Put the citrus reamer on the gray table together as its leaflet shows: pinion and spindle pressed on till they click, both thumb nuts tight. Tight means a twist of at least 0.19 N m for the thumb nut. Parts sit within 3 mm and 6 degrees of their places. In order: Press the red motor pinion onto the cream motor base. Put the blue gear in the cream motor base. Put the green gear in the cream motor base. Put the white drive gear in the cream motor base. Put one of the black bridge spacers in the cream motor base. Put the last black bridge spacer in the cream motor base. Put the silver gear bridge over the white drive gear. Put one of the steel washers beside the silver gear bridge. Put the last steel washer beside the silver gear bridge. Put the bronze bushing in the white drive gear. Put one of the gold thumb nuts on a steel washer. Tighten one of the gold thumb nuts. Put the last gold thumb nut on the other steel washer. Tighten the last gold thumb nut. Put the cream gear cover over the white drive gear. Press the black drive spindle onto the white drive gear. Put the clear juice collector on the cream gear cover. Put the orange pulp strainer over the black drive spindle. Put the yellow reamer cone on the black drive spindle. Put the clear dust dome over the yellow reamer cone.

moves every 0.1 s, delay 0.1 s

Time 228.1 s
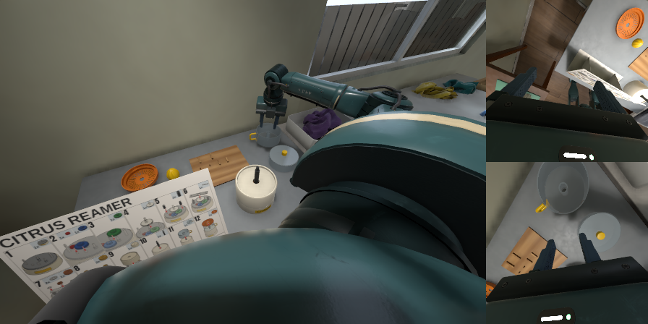C547 R527605398502598517599501484046e579551335 L360534265500600500573500568110e379512200 E458548

R510526546505498499500
R509526542505498500500
R507526535504498500500
R504523523503499499500
R501519513
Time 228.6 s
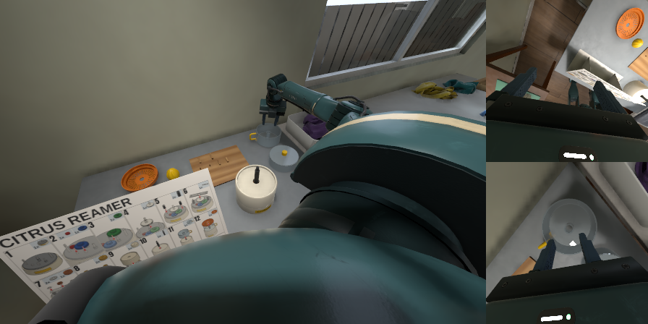C547 R532620421502597524599500488046e562560341 L360534265500600500573500568110e379511200 E458548

R500510506502499500500
hold
R500500500
hold
R500502500
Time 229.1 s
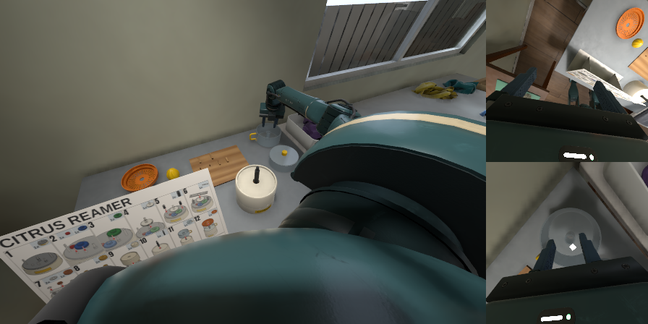C547 R533623423502597526599500489046e561561341 L360534265500600500573500568110e379512200 E458548

R500508498500501500500
R501515497
R501522497
R501525498
R500526498
